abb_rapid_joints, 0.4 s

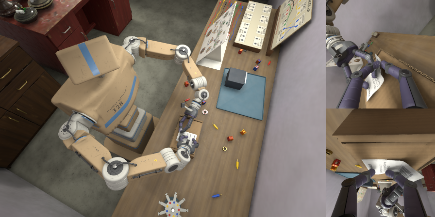R joints 107 19 -114 70 -33 37 -18, 525 -47 895, 5 66 -75, -100 3 -4, 23, tips 0 -21 146, 0 19 146. L joints 85 23 -98 70 -18 48 106, 465 -23 909, -16 -94 -29, -63 33 -71, 0, tips 0 7 146, 0 -7 146. Torso joints 392. Base. Camera 503 -317 1785, -19 39 -90, 92 39 -3
T_ROB_R: MoveAbsJ [106.7,19.1,-113.9,70.1,-33.0,36.7,-17.8], vmax, fine, tool0;
T_ROB_R: g_MoveTo 22.9;
T_ROB_R: Set_thumb [0.0,-20.8,146.2];
T_ROB_R: Set_index [0.0,18.7,145.5];
T_ROB_L: MoveAbsJ [85.2,23.0,-97.6,69.9,-17.7,47.9,106.5], vmax, fine, tool0;
T_ROB_L: g_MoveTo 0.0;
T_ROB_L: Set_thumb [0.0,6.6,146.0];
T_ROB_L: Set_index [0.0,-6.5,146.5];
Set_torso [392.2];
Set_base [0.0,0.0,0.0];

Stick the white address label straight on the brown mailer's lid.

T_ROB_R: MoveAbsJ [105.3,18.6,-114.5,69.4,-32.6,35.9,-18.5], vmax, fine, tool0;
T_ROB_R: g_MoveTo 25.5;
T_ROB_R: Set_thumb [0.0,-20.6,146.5];
T_ROB_R: Set_index [0.0,20.7,146.5];
T_ROB_L: MoveAbsJ [85.4,22.8,-97.7,69.5,-17.8,48.4,106.6], vmax, fine, tool0;
T_ROB_L: g_MoveTo 0.2;
T_ROB_L: Set_thumb [0.0,-4.0,141.1];
T_ROB_L: Set_index [0.0,7.1,140.4];
